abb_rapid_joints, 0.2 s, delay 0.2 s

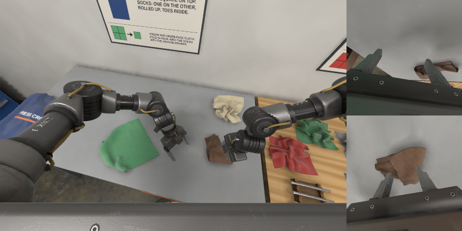R joints 80 38 -122 126 -57 -42 70, 388 -248 908, 24 4 -97, -96 -17 -24, 56. L joints 70 7 -106 81 -52 8 31, 401 -36 879, -33 -38 -87, 74 -67 1, 100. Torso joints 876. Base. Head 0 54. Camera 123 -1 1561, 58 0 -81, 0 -100 0
T_ROB_R: MoveAbsJ [79.9,38.2,-122.3,126.5,-56.6,-42.0,70.2], vmax, fine, tool0;
T_ROB_R: g_MoveTo 56.0;
T_ROB_L: MoveAbsJ [69.7,6.8,-106.4,81.5,-52.3,8.4,31.0], vmax, fine, tool0;
T_ROB_L: g_MoveTo 99.5;
Set_torso [875.6];
Set_base [0.0,0.0,0.0];
Set_head [0.1,54.4];

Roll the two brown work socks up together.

T_ROB_R: MoveAbsJ [75.9,34.1,-124.1,125.9,-58.3,-47.2,82.6], vmax, fine, tool0;
T_ROB_R: g_MoveTo 53.0;
T_ROB_L: MoveAbsJ [69.6,6.7,-106.5,81.4,-52.3,8.4,31.0], vmax, fine, tool0;
